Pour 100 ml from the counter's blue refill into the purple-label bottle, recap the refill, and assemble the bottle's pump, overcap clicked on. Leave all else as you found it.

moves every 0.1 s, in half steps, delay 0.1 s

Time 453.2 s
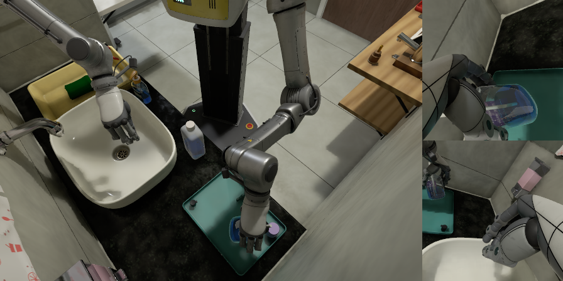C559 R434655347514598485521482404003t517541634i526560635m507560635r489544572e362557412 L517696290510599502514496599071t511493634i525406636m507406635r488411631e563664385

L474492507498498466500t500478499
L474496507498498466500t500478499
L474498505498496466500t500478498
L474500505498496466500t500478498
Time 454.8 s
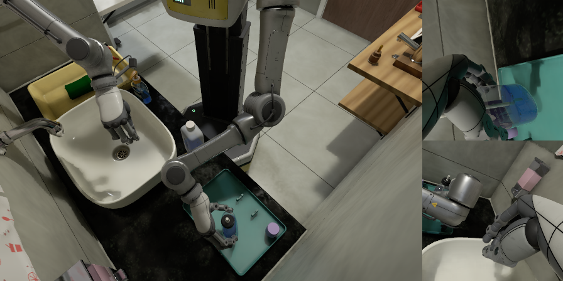C559 R434655347514598485521482404003t517541634i526560635m507560635r489544571e362557412 L503697292576565501503496600071t511493634i525406636m507406635r489411631e533658373

L500498502500500502500t500478498
L502496502500500506500t500478499
L504494502501500510500t500478499
L506492502503500512500t500478499
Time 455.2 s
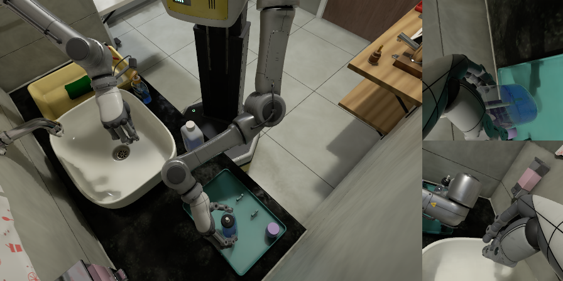C559 R434655347514598485521482404003t517541634i526560635m507560635r489544572e361557412 L502697292575566500503496600071t511493634i525406636m507406635r489411631e533658373

L506492500503500512500t500478498
L504494500501500512500t500478498
L502498502501498510500t500478498
L502500504502498508500t500478498
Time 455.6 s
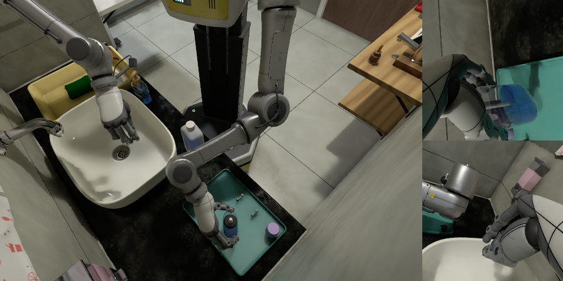C559 R434655347514598485521482404003t517541634i526560635m507560635r489544572e361557412 L503696292569572502504494600071t511493634i525406636m507406635r489411631e536659374

L502504502t500478498
L502506502t500478498
L500504502t500478499
L500502502t500478499
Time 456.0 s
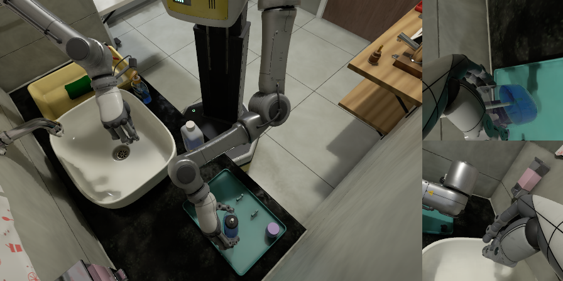C559 R434655347514598485521482404003t517541634i526560635m507560635r489544572e361557412 L503698292566575503503493600071t511493634i525406636m507406635r489411631e537659374

Lt500478499
Lt500478498
Lt500477498
Lt500477498
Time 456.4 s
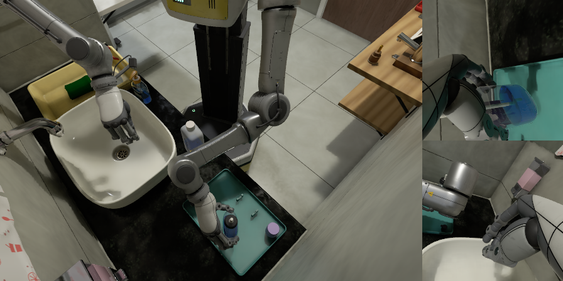C559 R434655347514598485521482404003t517541634i526560635m507560635r489544572e362557412 L503698292566575503503494600071t511493634i525406636m507407635r489411631e537659374

L502498502t500478498
Lt500478498
Lt499478498
Lt499478498
